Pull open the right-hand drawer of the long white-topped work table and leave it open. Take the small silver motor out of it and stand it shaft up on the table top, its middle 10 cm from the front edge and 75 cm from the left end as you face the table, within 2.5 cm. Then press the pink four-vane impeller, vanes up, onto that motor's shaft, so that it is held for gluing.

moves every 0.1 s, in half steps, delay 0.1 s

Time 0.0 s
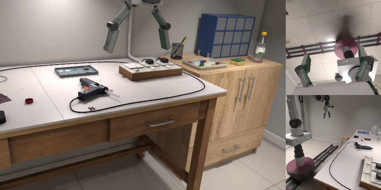C522 R497534398500600500586500551126e597444324

hold
R500504500
R500512500e500514500
R500528500e500528500
R500544500e500544500
R500558500e499552502
R500568500e497556501
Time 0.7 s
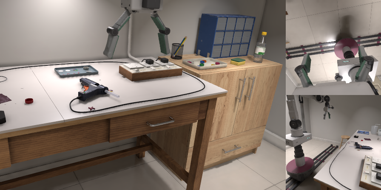C522 R497537398500600500586500551126e597447324

R500566500e497556501
R500560500e500556500
R500556500e500556500
R500556500e500556500
R500556500e500556500
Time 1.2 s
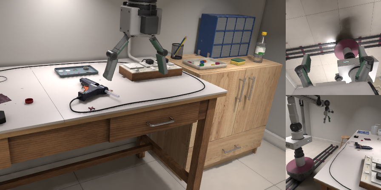C522 R497550398500600500586500551126e597458324

R500554500e500556500
R500554500e500556500
R500554500e500556500
R500554500e500556500
R500556500e500556500
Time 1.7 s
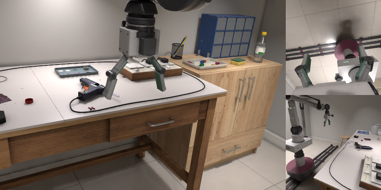C522 R497561398500600500586500551126e597469324

R500554500e500556500
R500548500e503556499
R500536500e503550497
hold
hold
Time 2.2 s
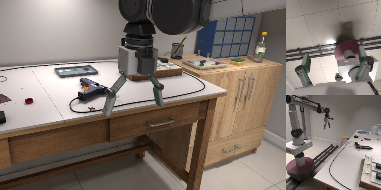C522 R497571398500600500586500551126e597480324

hold
hold
R507508514503492499460
R515516532507484499460
R526526556512474496460
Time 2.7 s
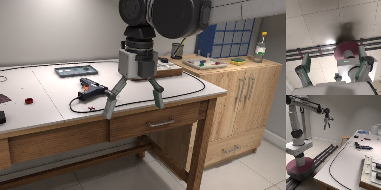C522 R498573398500600501585500553123e597482324

R534534575515466495460
R540538586518460494460
R542540593519456495460
R543542594519454495460
R543542596521454496471
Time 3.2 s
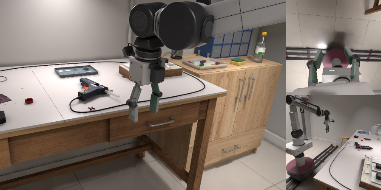C522 R505580414501599511569491572057e595482325

R543542596522454494500
R543542596522454494500
R541542595522454494500
R543542596521456496500
R543542596521456496500
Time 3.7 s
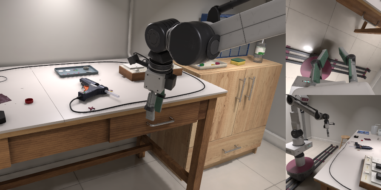C522 R513588433498597525542478588035e591482328

R543542596519456495500
R541540595520454493500
R542540593522454494500
R541540595522454494500
R543542594522456494500
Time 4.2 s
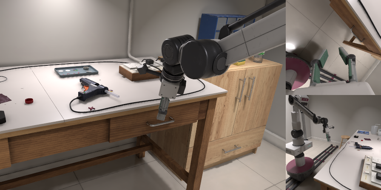C522 R521597452491593537512465593035e587482335

R541542595519456495500
R543542594519456495500
R542540593521454496500
R541542595522454494500
R540544597522454494500
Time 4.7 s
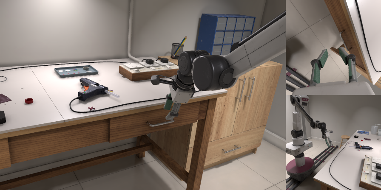C522 R529605472481587545483452586035e583484347

R537548598519456495500
R526558593517462496500
R514566586514470497500
R498566566510482498500
R492556546
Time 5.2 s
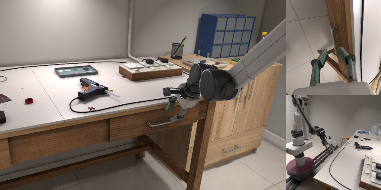C522 R535616490471582549460443572035e580489366

R492536525
hold
hold
hold
hold
R491514507500500500492
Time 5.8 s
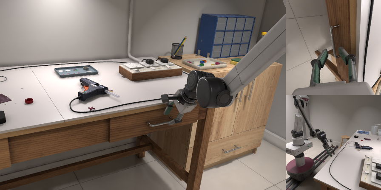C522 R534622495470582549458442570035e578493375

R486528514
R480542522
R478546526
R481544525
R484540522
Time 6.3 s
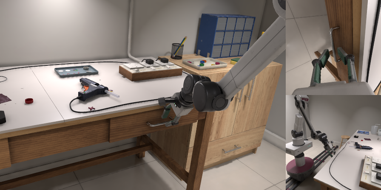C522 R531627497470582549458442570027e575496381

R491526516
hold
hold
R500500500498500499473
hold
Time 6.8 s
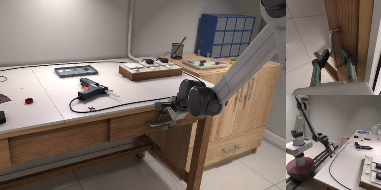C522 R529633501470582549458442570027e573500386

hold
hold
hold
hold
R501502498500500500500
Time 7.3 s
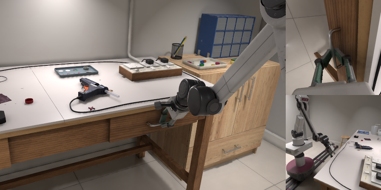C522 R529632501470582549457443570007e573500386

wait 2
R504502495
R506502490
R512502481
R516502472
R522502462
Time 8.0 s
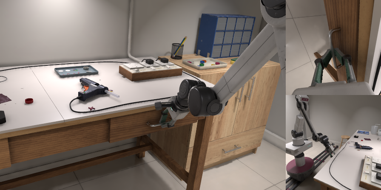C522 R529632500470582549457442570006e574499386

R528502453
R534502445
R538502435
R543502429
R547502424
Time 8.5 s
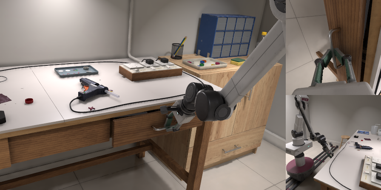C522 R534632492470582549457442570006e576496381

R550502417
R553502414
R555502410
R555502410
R555502410
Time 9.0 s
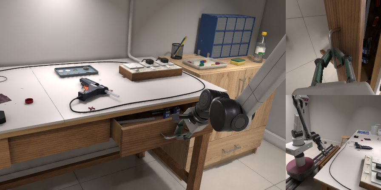C522 R543632476470582549457442570006e580492372

R557502411
R554502412
R552502416
R550500421
R548500427
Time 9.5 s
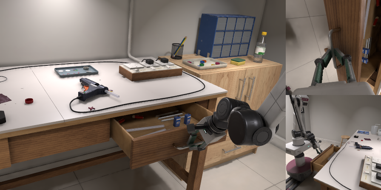C522 R554632459470582549457442570006e585488363

R543500433
R540500441
R533500451
R528500460
R521500470
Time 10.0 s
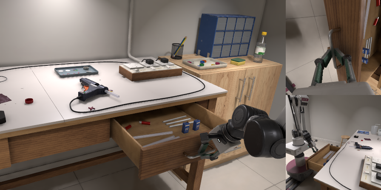C522 R561632447470582549457442570006e588485355

R517500479
hold
hold
hold
hold
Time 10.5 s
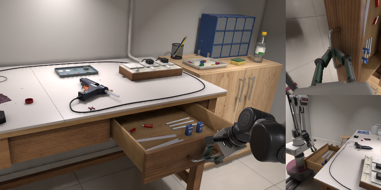C522 R563632443470582549457442570006e589485353

hold
hold
hold
hold
R504502500501500498523
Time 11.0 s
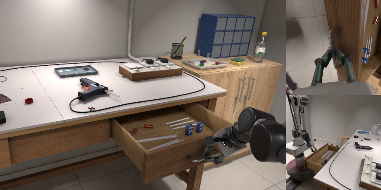C522 R563632443470582549457442570006e589485353

R503502499
hold
R498498499
R504482491
R510464480
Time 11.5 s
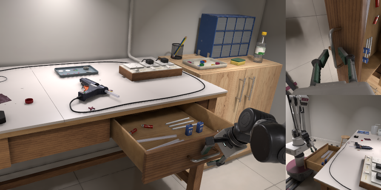C522 R564633443470582549457443570030e589485353

R516436476
R519414480
R518394499498502499500
R515386521494502498512
R516400556486500492500
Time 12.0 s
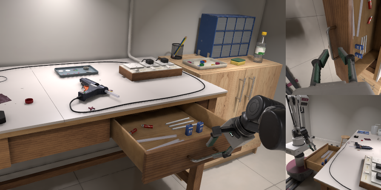C522 R566620440470582549457443570030e591482329

R517424585476500486500
R516456606467500480500
R517480615462500478500
R517496615461500475500
R519504616461500475500
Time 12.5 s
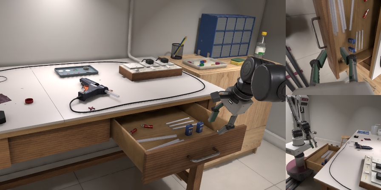C522 R569606455479592534452460578042e591482331

R517508615461500475500
R516514613461500475500
R514534597465500479500
R512552576473502482500
R509562547
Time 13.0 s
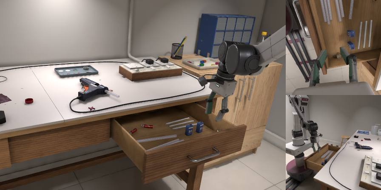C522 R573608478495600507448491585042e587488364

R503556523
R501538507498500499500
hold
hold
hold
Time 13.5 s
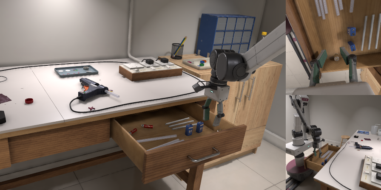C522 R574618484500600500448500586042e586493377

hold
R515504511
R534508523
R554514537
R564520544
R561532541
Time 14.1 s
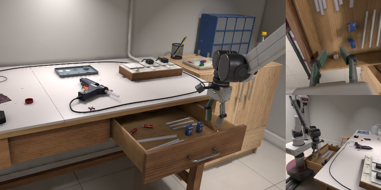C522 R578619487500600500448500585042e587495380

R550544531
R529554519
R515560511
R505558504
R502550501
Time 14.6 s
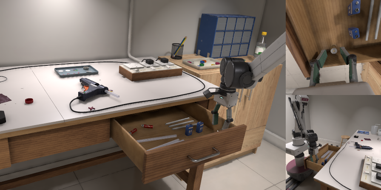C522 R587627493499600500448500585042e590499388

R500534500
hold
hold
R500502500500500500476
hold
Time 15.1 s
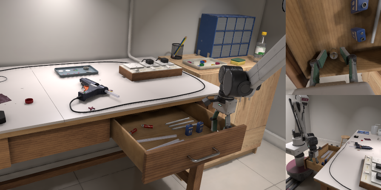C522 R587634493500600500448500585042e590502392

hold
hold
hold
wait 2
R500500500500500500490
hold
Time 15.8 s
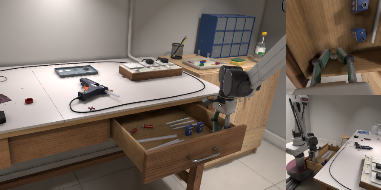C522 R587634493500600500448500585024e590502392

hold
hold
hold
R500478500
R500454500
R498426499
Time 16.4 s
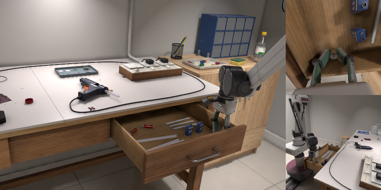C522 R587634493500600500448500585024e590502392

R496406498
R490390498500502500500
R482378497500504500500
R470372494500506500500
R457370493500508500500
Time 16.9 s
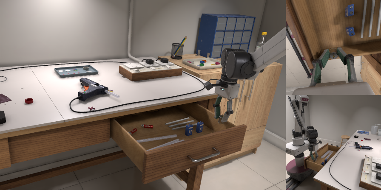C522 R586615493500600500449500586024e589496382

R436382488500512500500
R413398485500516500500
R388424482500520500500
R372444479500524500500
R364464478500526500500
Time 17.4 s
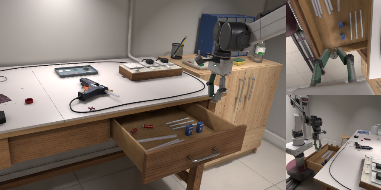C522 R572592491500600500457500590024e586491371

R360478477500526500500
R360484477500526500500
R358486476499526502500
R358488478499526502500
R358488478499526502500
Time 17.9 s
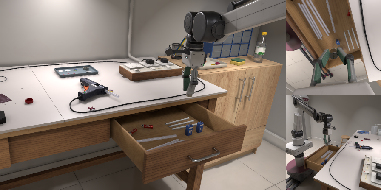C522 R544587486501600500474500596024e579490369

R358490478501526503500
R358490478501524503500
R358492476502524501500
R358494478500524500500
R358498478500524500500
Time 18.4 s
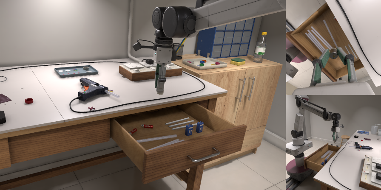C522 R516585481500600500491500600024e570492370

R358500476499524502500
R358502476499524502500
R358502476499522502500
R358504478499522502500
R358506478499522502500
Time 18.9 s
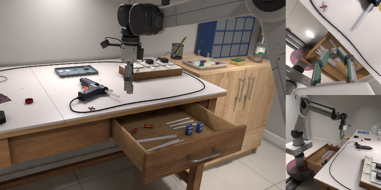C522 R487585476501600500508500600024e559497374

R358506478502522501500
R358508476502522501500
R358510476502522501500
R358512476499522502500
R358512478499522502500
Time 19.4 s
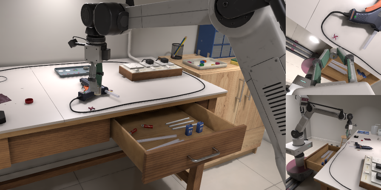C522 R459586471501600500523500597024e544505379

R358512478499522502500
R358510476499520502500
R362512477502520501500
R377518479502518501500
R395526482502516501500
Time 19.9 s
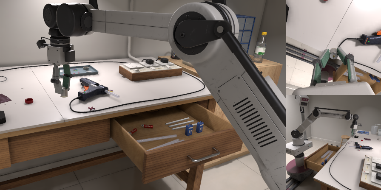C522 R430588467501600500537500593024e527521383

R427540487499512502500
R454550492
R477556497
R490552498
R496538498
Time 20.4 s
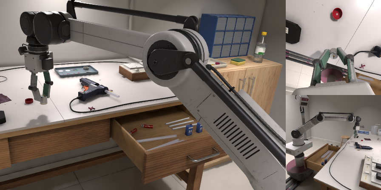C522 R415596464500600500545500590024e517533386

hold
R500506500
hold
hold
R499500502
R497504503
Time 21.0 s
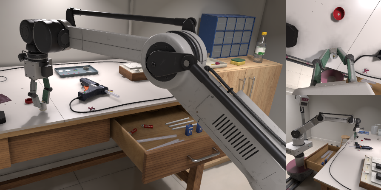C522 R415601464500600500545500590024e516534386

R496506505
R493508506
R496508505
R497508503
R499508502
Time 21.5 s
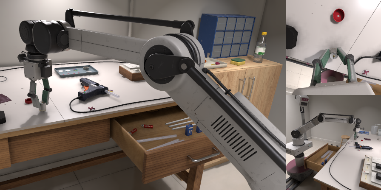C522 R414602465500600500545500590024e515536387

R500508500
R500508500
R500508500
R500508500
R500500500
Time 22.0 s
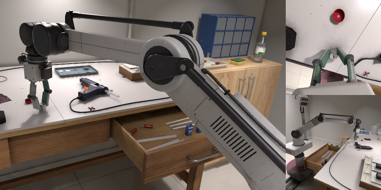C522 R414603465500600500544500590024e515536387

hold
hold
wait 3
R500500500500500500511
hold
hold
